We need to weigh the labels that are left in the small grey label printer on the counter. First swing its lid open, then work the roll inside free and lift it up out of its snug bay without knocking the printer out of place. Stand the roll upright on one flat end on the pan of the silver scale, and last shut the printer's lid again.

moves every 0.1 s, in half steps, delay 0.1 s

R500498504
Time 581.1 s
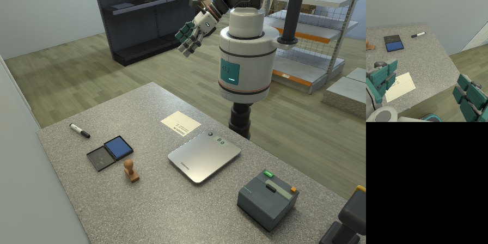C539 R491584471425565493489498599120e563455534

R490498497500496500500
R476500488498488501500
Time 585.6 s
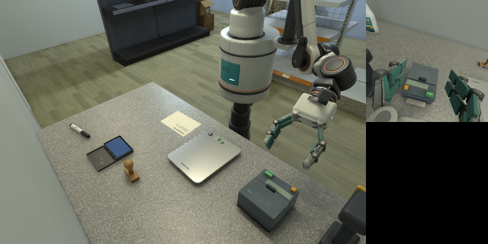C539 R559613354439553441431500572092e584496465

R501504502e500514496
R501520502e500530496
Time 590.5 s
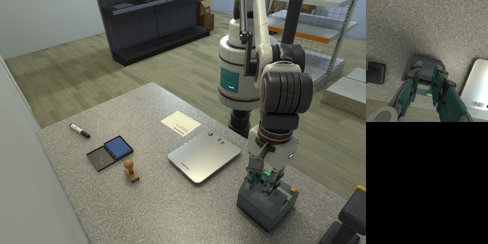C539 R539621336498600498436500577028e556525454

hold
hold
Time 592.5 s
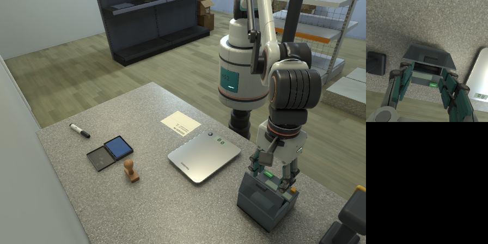C539 R545622341500600501436500577062e559521455

R479492485
R486498491
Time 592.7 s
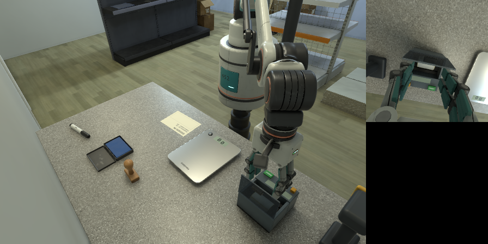C539 R542621339500600501436500577062e557524454

R492504497498500501500
R505514507
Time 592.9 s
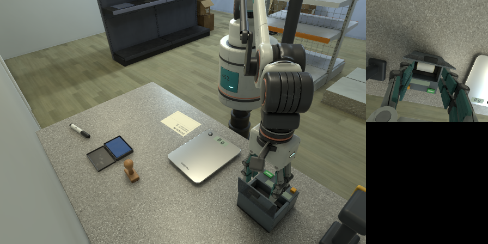C539 R541621337500600501436500577062e556526453

R512522514
R515528516
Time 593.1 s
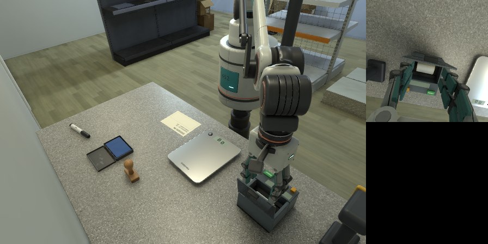C539 R541623337500600500436500577062e556526453

R514532514
R511528511
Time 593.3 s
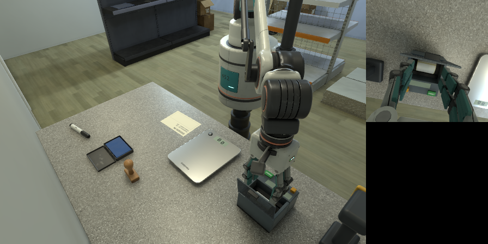C539 R542626339500600500436500577062e557526453

R507520508
R504510505
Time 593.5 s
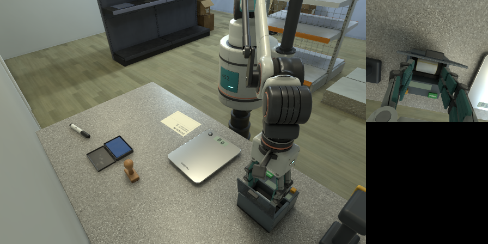C539 R544630340500600500436500577062e558526453

R501500504
hold
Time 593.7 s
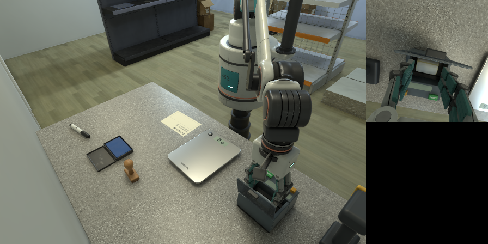C539 R544632340500600500436500577062e558527453

hold
R499510503
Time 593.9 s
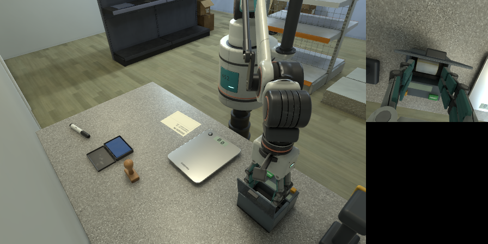C539 R544632340500600500436500577062e558527453

R498524501
R497528499
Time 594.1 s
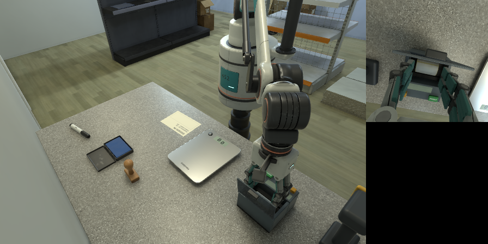C539 R544634340500600500436500577062e558528452

R498526501
R501524504
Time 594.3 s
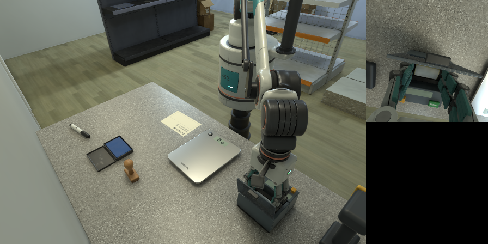C539 R544637339500600500436500577062e557530451

R501520504
hold
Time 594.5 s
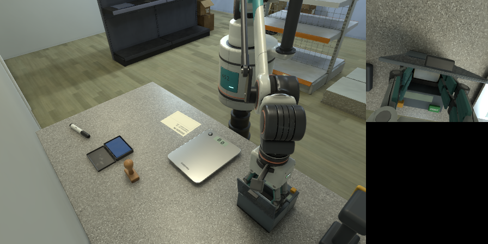C539 R544640340500600500436500577062e557532451

R499500503
hold
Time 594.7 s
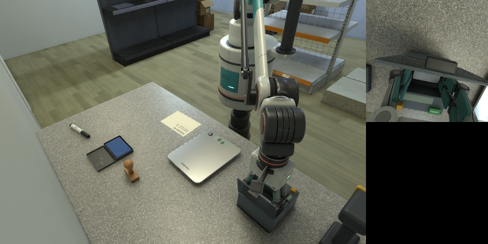C539 R544641340500600500436500577062e557533450

hold
R501498502500500500490
R501498502500500500490
R499498503500500500490
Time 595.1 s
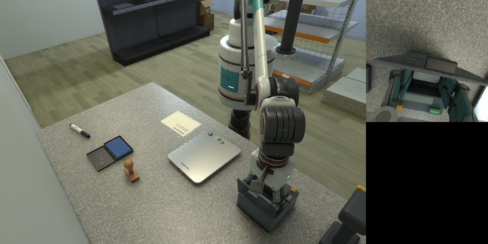C539 R544641340500600500436500577062e557533450

R500496504500500500460
R500496504500500500490
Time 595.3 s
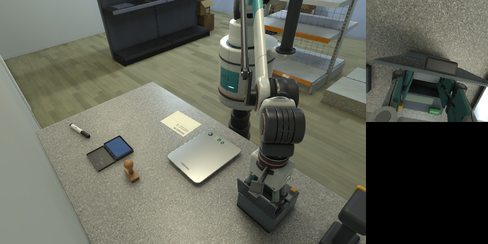C539 R544641339500600500436500577055e557533450

R501496504500500500490
R501496502500500500490
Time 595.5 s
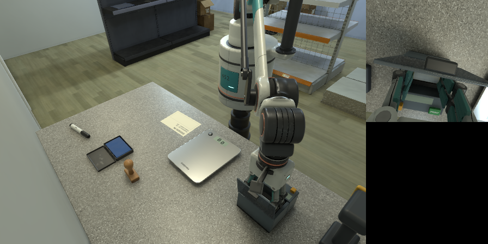C539 R544641340500600500436500577055e557533450

R501492502
R501490504
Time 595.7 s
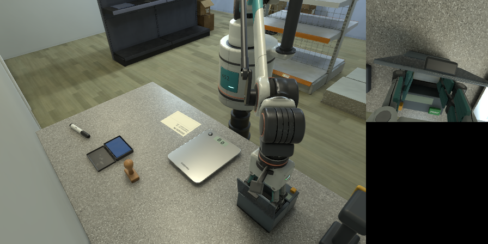C539 R544641339500600500436500577055e557533450

R501486504
R500484504
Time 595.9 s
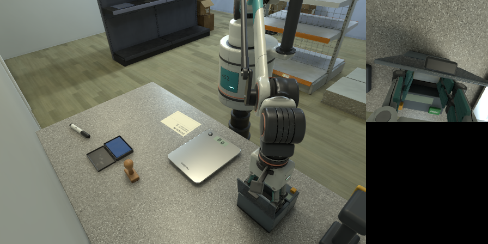C539 R544641339500600500436500577055e557533450

R500486504
R499486503
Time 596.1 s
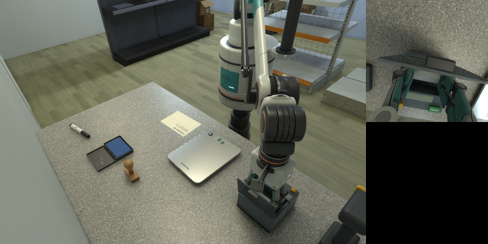C539 R544640340500600500436500577055e557532451

R501482502
R501482502
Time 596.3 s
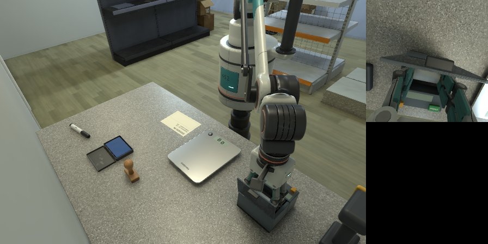C539 R544639340500600500436500577055e557532451

R501484504
R500486504
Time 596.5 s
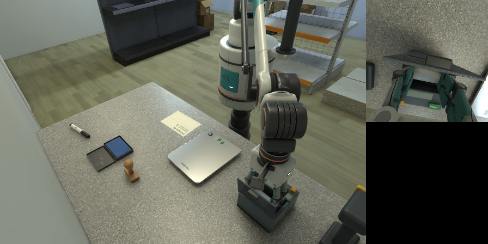C539 R544638339500600500436500577055e557531451

R499486503
R501484502
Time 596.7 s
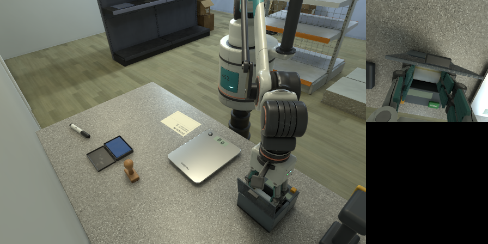C539 R544637340500600500436500577055e557530451

R501480504
R501482504
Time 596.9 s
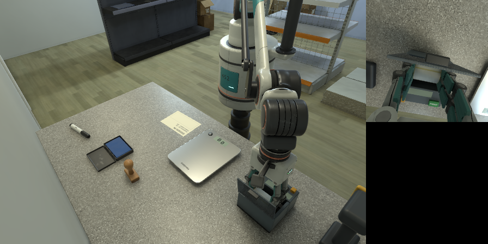C539 R544636339500600500436500577055e557530452

hold
hold
